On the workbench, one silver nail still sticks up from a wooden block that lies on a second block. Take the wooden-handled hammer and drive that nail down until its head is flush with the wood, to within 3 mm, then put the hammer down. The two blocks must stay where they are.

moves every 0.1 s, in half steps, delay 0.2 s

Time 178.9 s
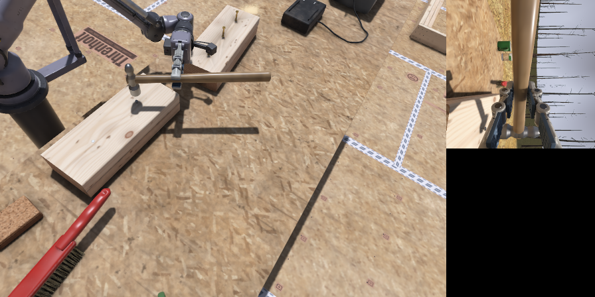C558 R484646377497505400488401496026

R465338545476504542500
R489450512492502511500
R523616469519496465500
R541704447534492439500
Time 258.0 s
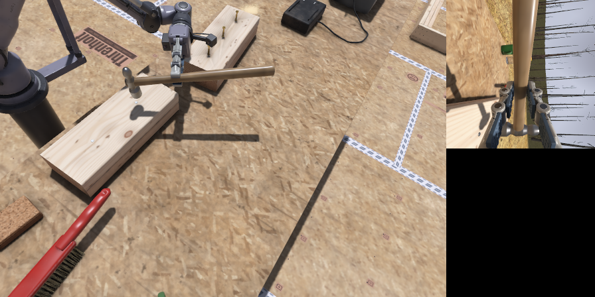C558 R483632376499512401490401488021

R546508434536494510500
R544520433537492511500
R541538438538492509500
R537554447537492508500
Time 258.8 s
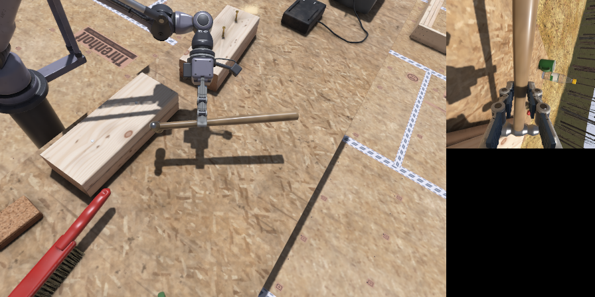C558 R500648352504560420502420440021

R518564474537494511500
R517548475540494510500
R513528480542494511500
R509516487541494512500
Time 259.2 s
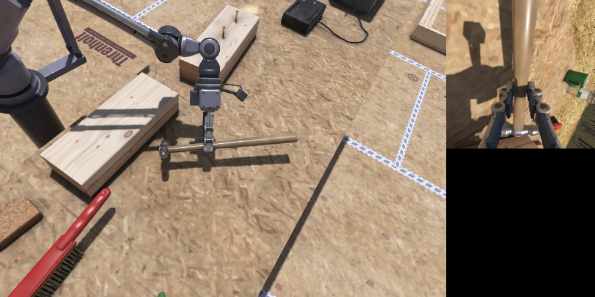C558 R504662346503581441510441420021

R504514493541494512500
R502516496542496511500
R499520497542498511500
R501522498540498510500
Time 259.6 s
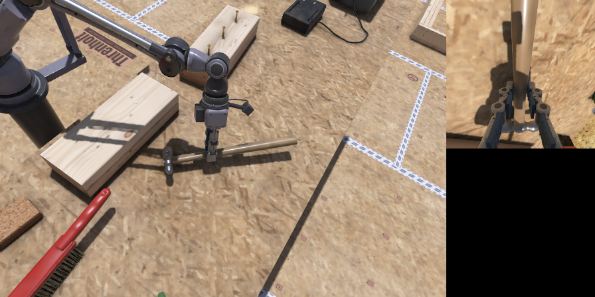C558 R505666344498594466517467407021

R501522498538498509500
R501518498532498508500
R500512500522500505500
R500506500512500502500
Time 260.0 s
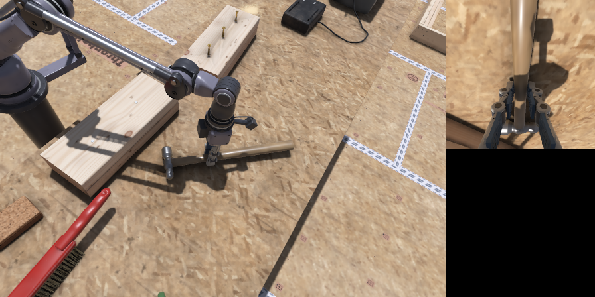C558 R506670343490599498520500402021

hold
R498500499502502501500
hold
R500498500500500500500
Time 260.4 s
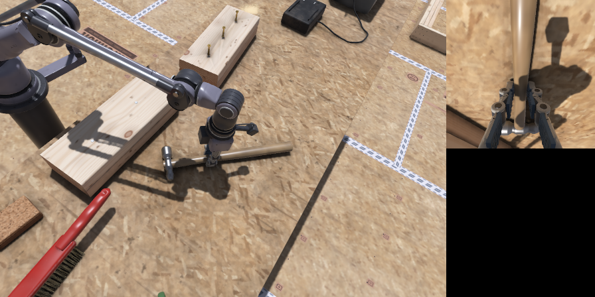C558 R506671343488599504520506402021

hold
R500502500500500500532
hold
hold
hold
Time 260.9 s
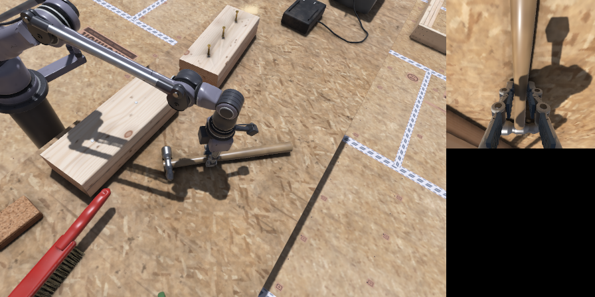C558 R506671343489599504520506402021

hold
hold
R501496498
R503490499
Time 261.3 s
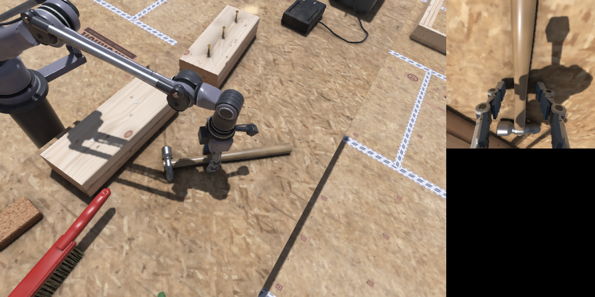C558 R506671343488599504520506402053

R503478499
R504464500
R500448500
R492432503
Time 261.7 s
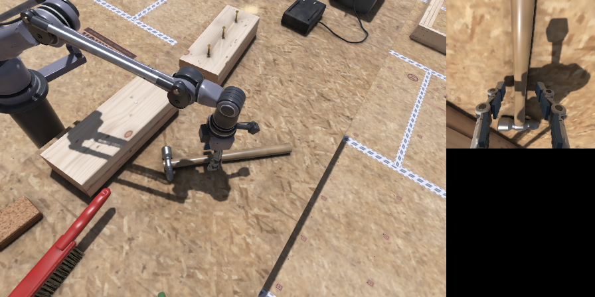C558 R506667343488599504520506402053

R484426505
R483426507
R486436506
R489450503
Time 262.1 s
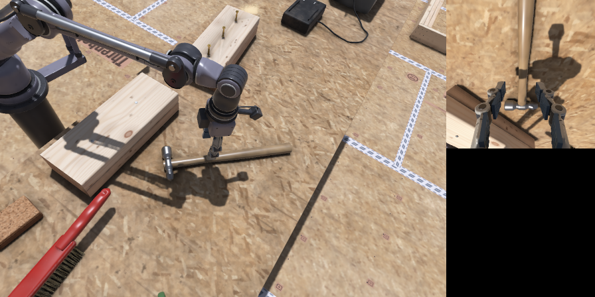C558 R503651344488599504520506402053

R494470503
hold
R500498500
hold
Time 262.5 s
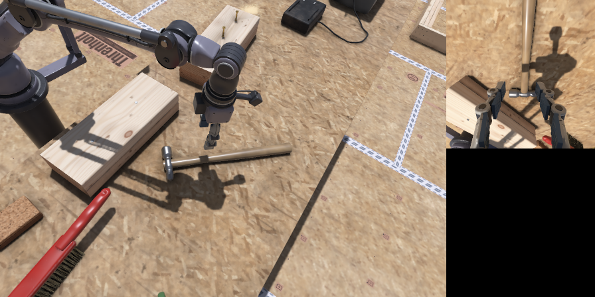C558 R502644345489599504520506402053

hold
hold
hold
hold
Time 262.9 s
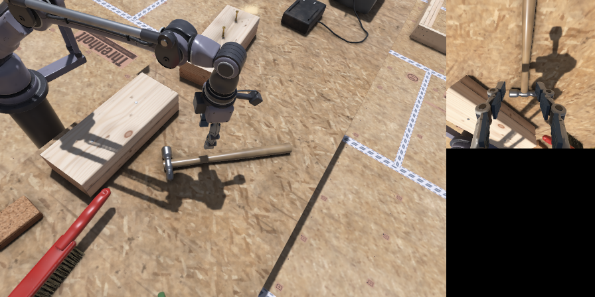C558 R502644345488599504520506402053

hold
hold
hold
hold
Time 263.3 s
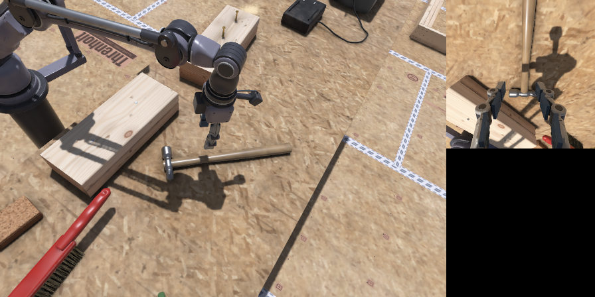C558 R502644345488599504520506402053

done
